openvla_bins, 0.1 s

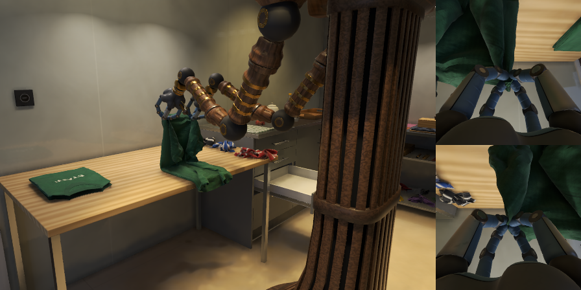R -145 -163 1793, -48 62 61, -87 -43 -25, 5, tips 0 -14 174, 12 2 170, 2 10 172, -10 -3 172. L -287 -154 1645, -48 62 62, -11 65 -75, 9, tips 0 16 174, 13 1 172, 1 -13 172, -13 2 172. Base. Camera 1319, 0 -98 -22

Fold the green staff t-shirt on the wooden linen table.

131 132 126 131 128 130 0 128 128 128 128 128 128 128 128 128 128 128 128 132 132 125 131 128 130 0 128 128 128 128 128 128 128 128 128 128 128 128 128 128 128
